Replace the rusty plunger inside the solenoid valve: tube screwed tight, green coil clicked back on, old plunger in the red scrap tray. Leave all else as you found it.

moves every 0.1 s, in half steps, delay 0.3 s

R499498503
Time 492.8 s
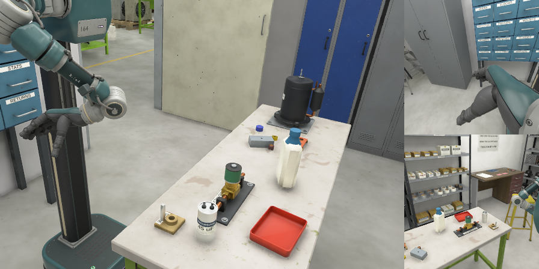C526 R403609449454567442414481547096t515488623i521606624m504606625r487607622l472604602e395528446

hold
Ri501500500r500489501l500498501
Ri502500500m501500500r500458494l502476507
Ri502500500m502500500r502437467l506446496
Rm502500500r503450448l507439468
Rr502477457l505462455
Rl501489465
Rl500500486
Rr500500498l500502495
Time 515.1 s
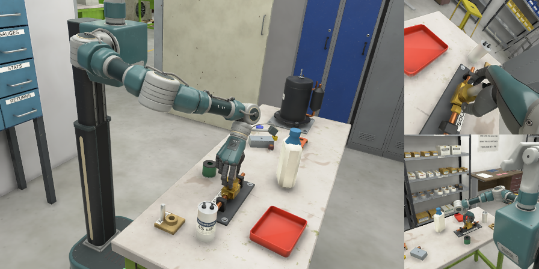C526 R538649481500600500453500412042t515516625i524574626m506572625r490541566l479539559e478576474

Rt501514497i499489498m500490497r500500497l500500498
Rt502523494i498484496m499485495
R499498503500498500500t502525493i498484496r500500497l501500497
R500498504500488500500t502526493i498484496m500486495r500500497
R500498504500476500500l501501498
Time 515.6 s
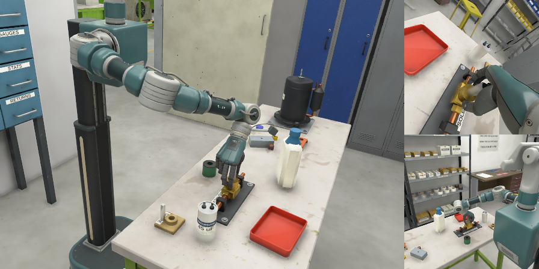C526 R538649481500600500453500412037t515520624i524572626m506571625r490541565l479539559e478576474

R500498504500462500500t501525493r500500497l500501498
R502498504500448500500t499525493l500500498
R503498503500440500500t496525493m500487496r500501497l500500498e476480471
R504498505499434498500
R502498505501432497500t493525493m500488496r500501497l500501498
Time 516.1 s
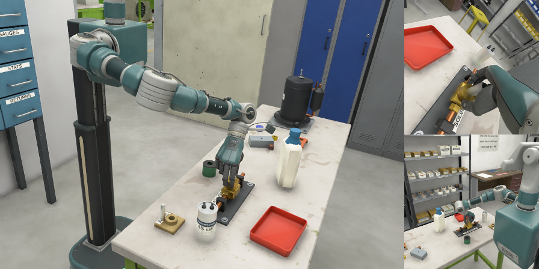C526 R538650481499600500473500404035t521520624i524571626m506569625r490541560l479540555e475574470

R502498505502434499500e465478466
R501498506500442500500
R499498507500454500500t501525493m500486495r500501499l500501499
R496498506500474500500
R496498506500490500500
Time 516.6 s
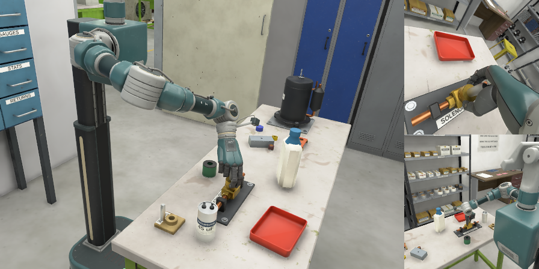C526 R539649481500600500530500405035t513521624i525571626m506570625r490542557l478541552e467568462

hold
hold
R498498505502472499500t503522494i497486496
R498498505502442499500t503520495i498487497m500487496e466484474
R496498506502420499500t503520496m500488496
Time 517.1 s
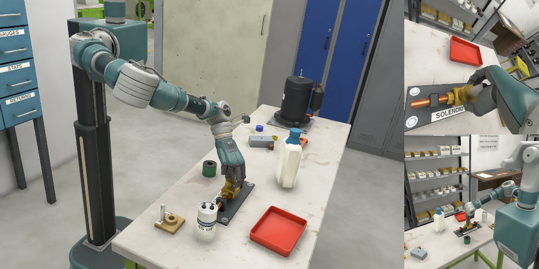C526 R539649481500600499545500411035t513521624i525571626m506571625r490542556l478542551e465568460

R497498508502406499500t502519496i498488497
R497498508502400499500t502518496e447480471
R495498509500404500500m500489496
R495498509500426500500t502517496
R494498507502450499500
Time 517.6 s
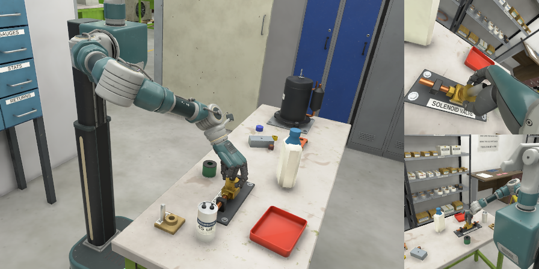C526 R539649481500600500585500447036t514520624i524571626m506571625r490542556l478542551e454565453

R494498507502462499500e508468507
R494498507502464499500m500489497e517466512
R494498507500466500500e519472513
R494498507500466500500e510488507
R496498506500464500500e490528492
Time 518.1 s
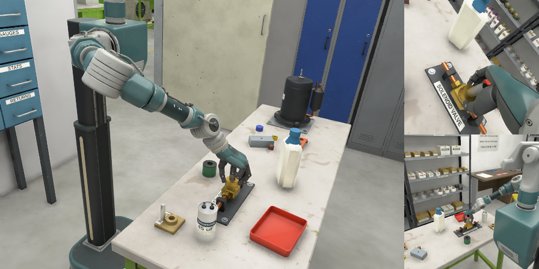C526 R539649481500600500600500507036t514520624i524571626m506571625r490542556l478542551e450557451

R496498506500462500500e473568479
R495498504500462500500e470580478
R495500504500462500500
R494498505500460500500e485566496
R495498504500444500500e494582505
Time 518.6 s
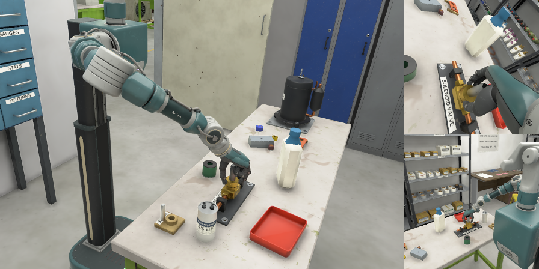C526 R539649481500600500592500539036t514520624i524571625m505570625r490542556l478542551e450559450

R495500502501422502500
R495500502501408502500
R495500502500402500500
R495500502500398500500
R496500502499398503500
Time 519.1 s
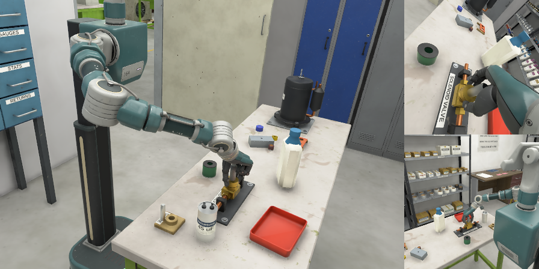C526 R539649481500600500562500578036t515520624i524571625m505570626r490542556l478542551e449578451

R496500502499398503500e600500591
R496500500498398501500
R496500500498408501500
R496500500499428503500
R496498500498452501500
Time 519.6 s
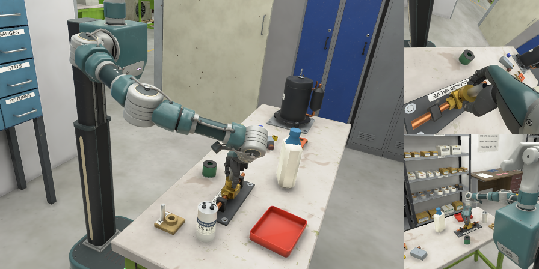C526 R539649482500600501464500593036t515520624i524571625m505570625r490542556l478542551e475582473

hold
hold
R496500502498500501500
hold
hold
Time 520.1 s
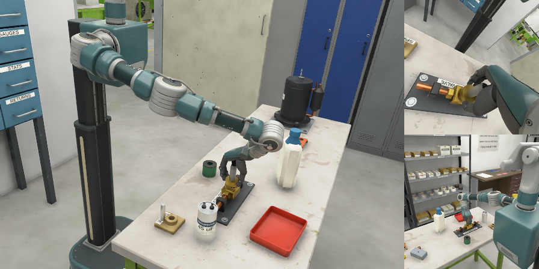C526 R538649482500600501426500567036t515519624i524570625m505570625r490542556l478542551e483582483

Rt500509499i499495499m501495499
R497498499t501500500i500499500m500499500
R498498501500506500500t500499500i500501500m500501500
R498500501499514498500t500498500i500501500m500501500
R496500502499538498500t500498500i500502500m500502500e479494463
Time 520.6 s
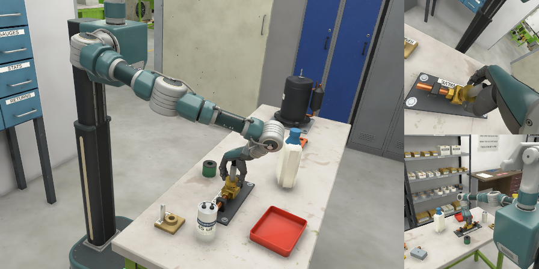C526 R539649482499600500426499567037t515519624i524571626m506571626r490542556l478542551e484582484

R496500502499566498500t500497500i500502500m500502500
R497500503500588500500t500494500i500508500m500509500r500499502l501498502
R498498505500600500500t500496500i500507500m501509499r500498506l501497503e418504412
R498496505499606498500t500498500m501506499l500498505
R498494505501606497500i500501500m501501500l500499504e405492422
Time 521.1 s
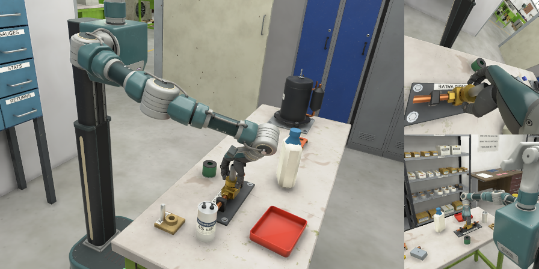C526 R538650481500600500454500589044t515516624i524575626m505575626r490542556l478542551e478582476

R500494504501606497500m500499500r500500502
R500496504501604497500r500500502l501500502e422476450
R501496506501590497500m500499500r500500502
R501496506501574497500r500500502l501500502e466460478
R501498506502566499500r500500502l500500502
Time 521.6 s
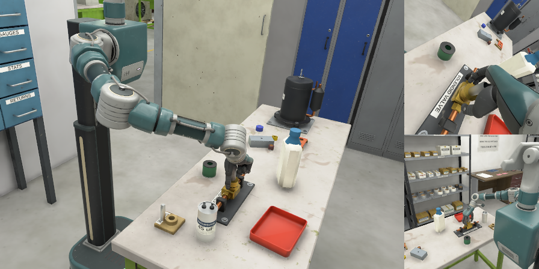C526 R538650481499600499547501588053t515513624i524581626m506581625r490540563l478539557e454580454

R498498505502558499500e495450494
R498498505502550499500
R498496505500546500500
R498498505500546500500e514462507
R498500505500548500500
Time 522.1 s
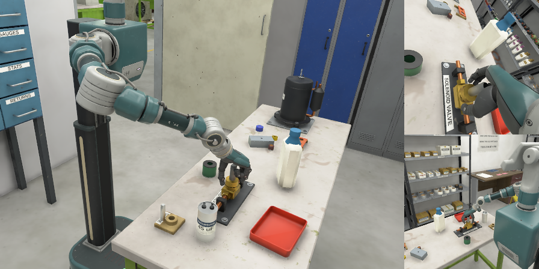C526 R539650481500600500593500538053t515513624i524581626m506580625r490540566l479539559e446566449

R497500503500556500500
R498500501500564500500
R500498500500570500500e514524507
R503498503498584501500
R504498505498598501500e553526529
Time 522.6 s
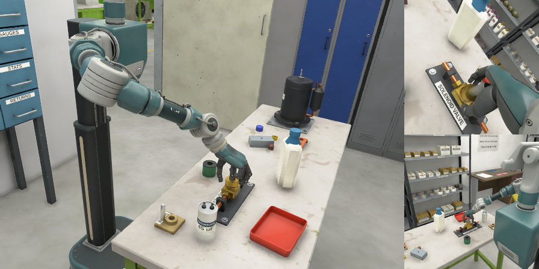C526 R538650481500600500600500495053t515513624i524581626m506580625r490540566l479539559e447563449

R500498504498604501500
R499498503498604501500e566522545
R498500501498604501500
R499500503498606501500e565526556
R497502503499606503500
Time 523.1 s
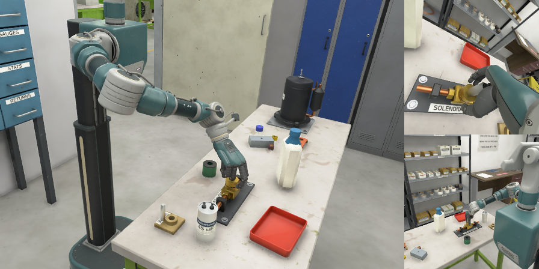C526 R539649481500600500562500421053t515513624i524581626m506580625r490540566l479539559e457571455

R499500503501600502500e555528558
R497500503501582502500
R497498503498558501500
R497500503498530501500
hold
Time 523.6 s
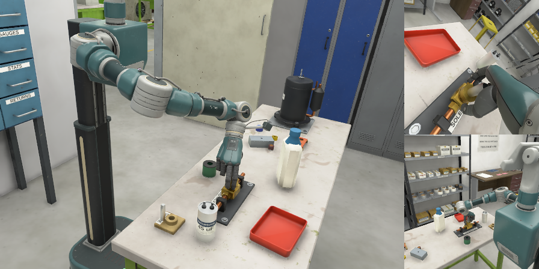C526 R539649481500600500466500406053t515513624i524581626m506580625r490540566l479539559e475579471

hold
Rt500501500i500499500m500499500
Rt500506500i500493500m500494500
R501496502500496500500t500512500i500488500m500488500
R501496502500484500500t500508500i500492500m500492500
R499498503500466500500i499498499m500498499
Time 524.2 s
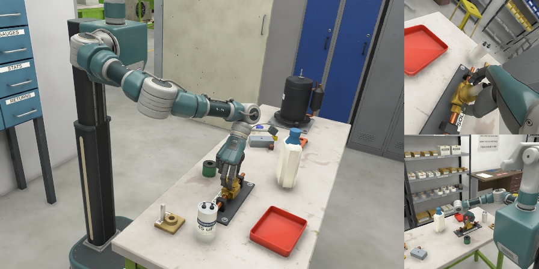C526 R538649481500600500453500412053t515513624i524580626m506580625r490540566l479539559e477580473

R499498503502440499500t501510498i499496498m500497498r500500497l500501498e477480469
R499498503502418499500t501517496i499492498m500494497l501500497
R499498503500408500500t500510498i500494499m500496499r500500497l501501497
R499496503499404498500t500511498i500493499m500495499r500500497l501501497e448468449
R499496503501400497500r500500497
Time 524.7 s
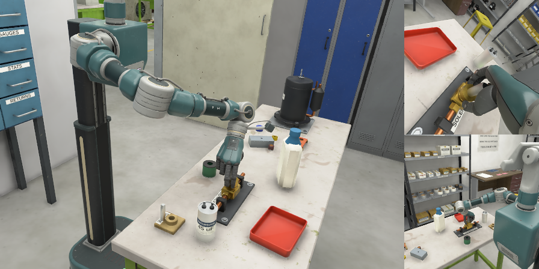C526 R538649481500600500478500402038t515520625i523573625m506573625r490540565l478539559e474578469

R500498504502400499500i499493499r500500497l500500498
R500498504500400500500r500500497l500500498e434480455
R500498504500400500500t500513498i499492499m500494499l500500498
R498498505502402499500t500515497m500493498r500501498l500501498e450474472
R496498506502404499500t500517496i499491498l500501498
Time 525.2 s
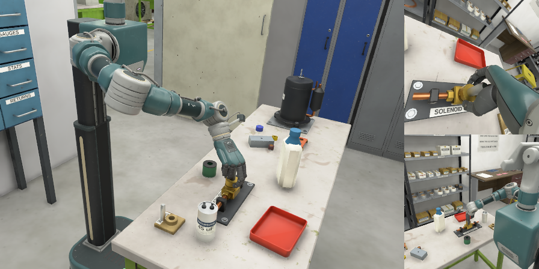C526 R539649481500600500564500423037t515521624i524573625m506572625r490540560l479540555e458571455

R498498505502424499500i499490498m500492498r499501498
R498498505502448499500t501515497r499501499l500501499
R498498505502458499500
R498498505500458500500t502514497i499491498m500492498r500502499e518470510
R500498504500458500500t502516497i499490498e509492505
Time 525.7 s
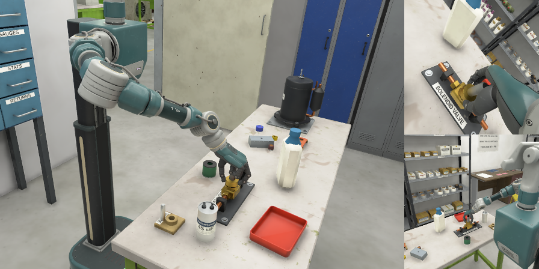C526 R539649481500600499600500499037t514522624i524573625m506573625r490541557l478541551e447564449

R500498504500458500500e490542492
R498498505500456500500t501515497i499492499m500494498e475572489
R497498503500452500500e485572496
R498500505500450500500e493572503
R498498505500436500500t501511498i500494499m500495499e508576514
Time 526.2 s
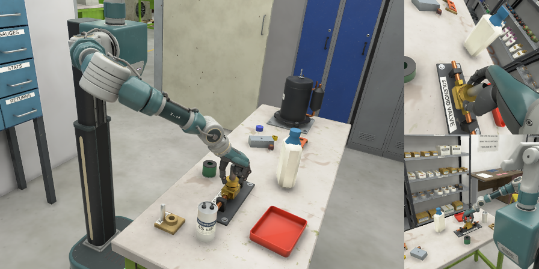C526 R539649481500600500593500538037t514520624i524572625m506572625r490543556l478542551e448562449

R497500503500420500500t501513497i500493498
R499500503500408500500t502512498i500494499
R497500503500402500500
R497500503500398500500t501512498e593506565
R497500503498398501500t501514497i499493498m500494498
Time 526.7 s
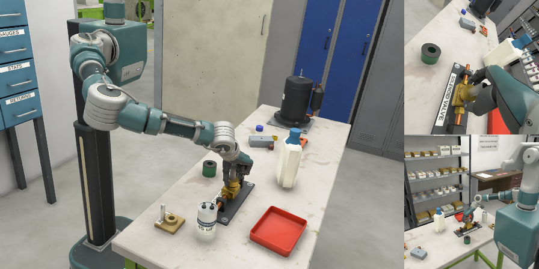C526 R539649481500600500551500586037t514521624i524572625m506572625r490543556l478542551e452582454

R496500502498398501500t501516496i499492498
R496500502498400501500t501518496m500494498e592492601
R496498502498412501500
R496498502496430500500
R496498502496458500500t500518496
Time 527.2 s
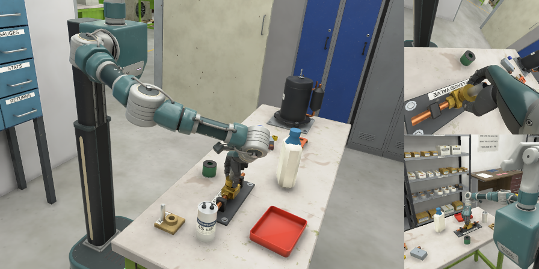C526 R539649481500600501469499595037t515520624i524572625m506571625r490543556l478542551e472583469

R496498500496482502500
hold
hold
R496498502497502499500t500513498i499494499m500496499
Rt500506499i500497499m500498499
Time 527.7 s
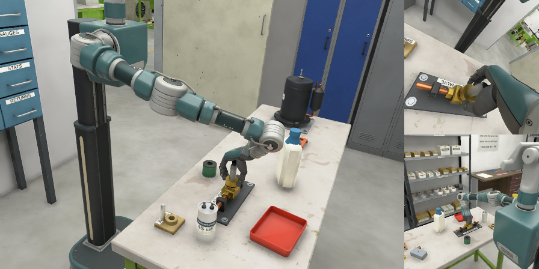C526 R539649482500600501426499567036t516520624i524572625m506571625r490543556l478542551e484582484

R496498502500504500500t500499500i500499500m500499500
R496500502500512500500i500501500m500501500
R495500502497538499500t500498500i500501500m500501500
R496500502497566499500t501498500i500502500m500502500
R496498500500588500500t501496500i500504500m500503500e432500419
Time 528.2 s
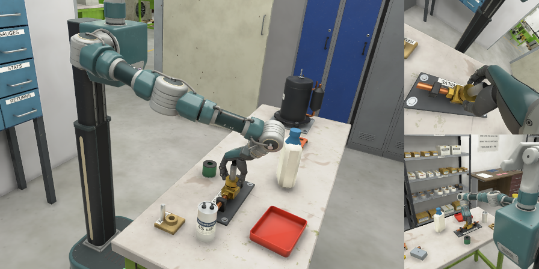C526 R539649482500600501427499568038t515520624i524573625m506573625r490543556l478542551e484582484

R497498503502600499500t500495500i500506500m500507500r500498503l500498504
R497498503499604498500r500496505l500499503e406498413
R497498503499606498500m500503500r500499505l501498506
R500496504501606497500r500500503l500500503e408488437
R500496504501602497500i499501500r500500502l500500503
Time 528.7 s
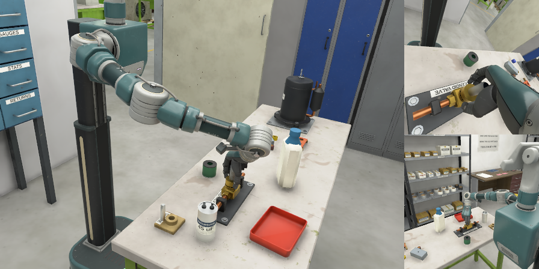C526 R539649481499600500481500598047t515515624i524577625m506577625r490543557l478541552e469582466

R500496504501588497500r500500502l500500502e442466465
R500498504501574497500r500500502e468450477
R500498504500566500500r500500502e488436488
R497498503500556500500r500500502l501500501e505430498
R497498503500546500500r500500502
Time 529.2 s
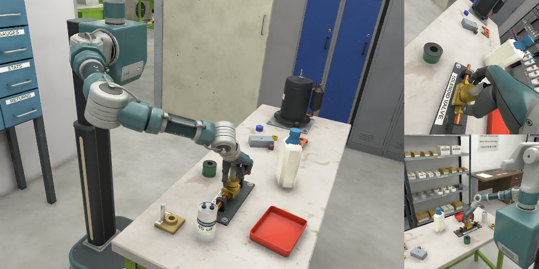C526 R539649481500600500568500574053t515513624i524580625m506580625r490541562l478540557e447577450

R497498503500542500500
R498500505502542499500l500499501e515464509
R498500505502542499500
R498500505501550502500
R499500503499562503500e499526498
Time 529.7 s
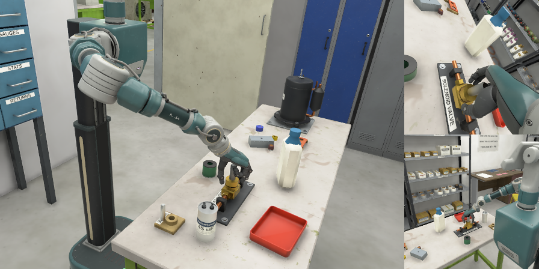C526 R539649481500600500595500531053t515513624i523581625m506580625r490541565l479540559e448560450

R500498500498568501500
R503496503497578499500
R502498504499594498500e540526521
R502500504500602500500
R501498502498604501500e568518544
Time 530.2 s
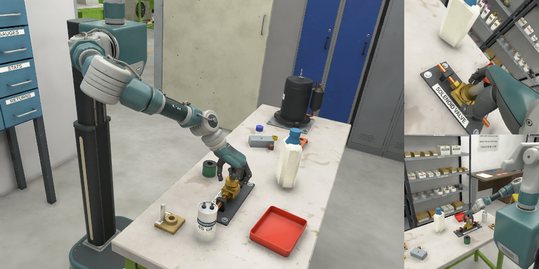C526 R538649481499600500598501481053t515513624i523581625m506580625r490541566l479539560e449563450

R499500503499604503500
R499500503499604503500
R497502503499606503500e561530558
R497500503498604501500
R498500505498590501500
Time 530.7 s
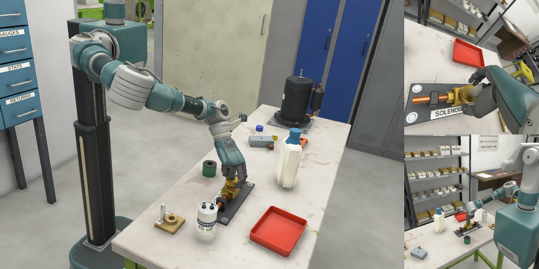C526 R539649481501600500543500410053t515513624i523581625m506580625r490541566l479539560e464570459

R497500503501570502500
R498500501501542502500
hold
Re507494506
R498498505
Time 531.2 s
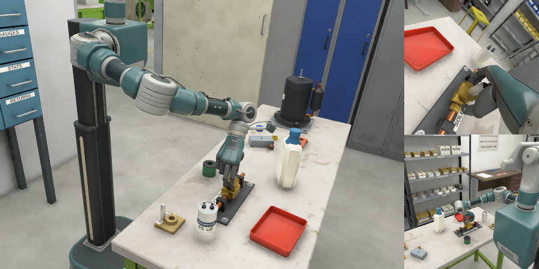C526 R539649481500600500459500409053t515513624i523581625m506580625r490541566l479539560e476578472

hold
R499498503t500502500i500499500m500499500
Rt500507500i500493500m500493500
R501496502t500512500i500488500m500488500
R501496502500488500500t500501500i500498500m500498500
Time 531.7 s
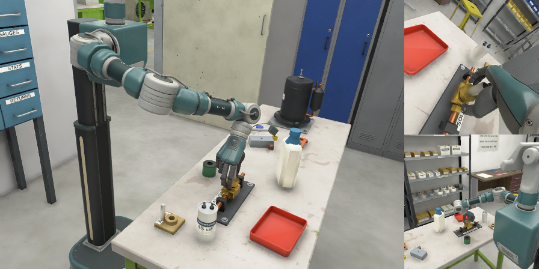C526 R538649481500600500453500411053t515513624i523581625m506580625r490541566l479539560e477577473

R499496503500472500500t501507499i500498499m500498499r500500499l500500499
R499498503499448498500t501516497i499494499m500494498r500500497l501500497
R499498503499424498500t502524494i499489498m500489497
R498498501500410500500r500500497l501501497e456470452
R498498501500404500500t501523494i499488498m499488497r500500497l501501497
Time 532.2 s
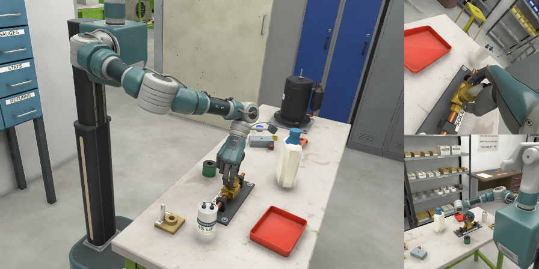C526 R539649481500600500463500407040t515519624i523574625m506574625r490541566l478539560e476576472

R499498503502402499500t500523494e441474448
R499498503502400499500r500500497l500500498
R499498503502400499500l500500498e435480455
R499498503502400499500r500501497l500500498
R497500503502404499500e446476468
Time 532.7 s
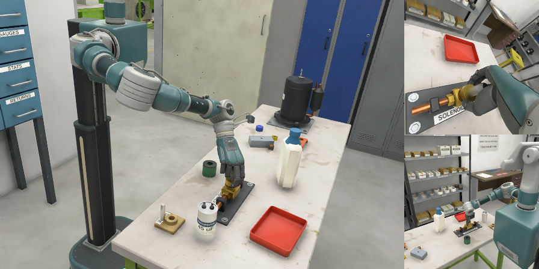C526 R539649481500600500551500414036t516522624i523572625m505572625r490541560l479540555e461569457

R497500503501406497500l500501498
R497500503502420499500r499501498
R499500503502442499500e498462501
R499500503502456499500
R499500503500460500500t499520495i500491498m501490497r500501499l500501499
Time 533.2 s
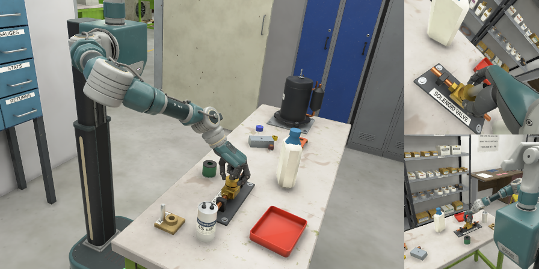C526 R539649481500600500598500480036t516522624i523572625m505573625r490541557l479540552e449563450

R499500503500462500500t499516496i500493498m501492497e506494504
R501500502500462500500l500501500e490536492
R501498502500458500500m500492498e475566483
R499498503499454498500t500519496e477576488
R501498502499454498500t501521495i499492499m500491498e482574495
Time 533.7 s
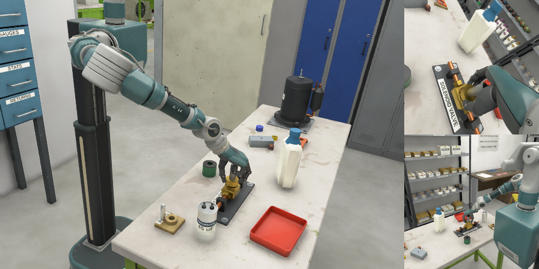C526 R539649481500600500597500525036t515521624i524572625m506573625r490543556l478542551e450556451

R501496502500450500500t501524494i499491498m500490497e493572503
R501496502500432500500t501525494i499490498m500489497e512578517
R501498502500416500500
R501496502500406500500
R499496503500402500500
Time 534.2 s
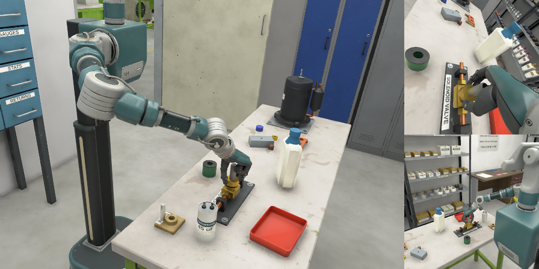C526 R539648481500600500578500563036t515521624i524572625m507572625r490543555l478542551e446574449

R499496503500400500500
R499496503498398501500
R497496503498398501500e602486590
R498494505498400501500
R498492505498416501500
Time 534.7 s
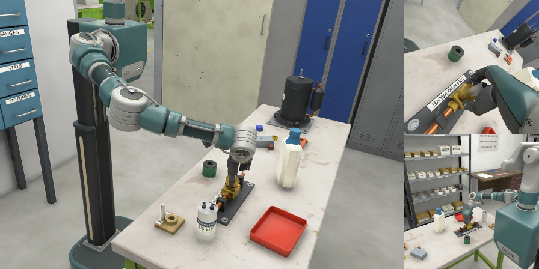C526 R539648481500600501494499600036t516522624i524572625m507573625r490543555l478542551e468584465

R497494503499436503500
R497494503499462503500
R495492504496484502500
R495494504
hold
